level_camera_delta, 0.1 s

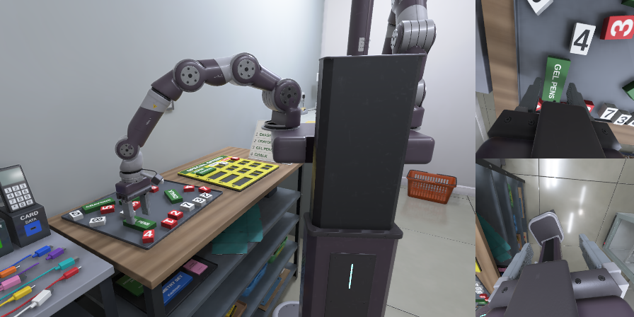R 581 218 1086, 0 100 0, 95 0 -30, 94. L -324 415 749, 0 100 0, 46 0 89, 53. Base. Camera 457, -1 30 96, 100 2 0

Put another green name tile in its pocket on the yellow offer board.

R500500500 L500515500500500500500 B500500500
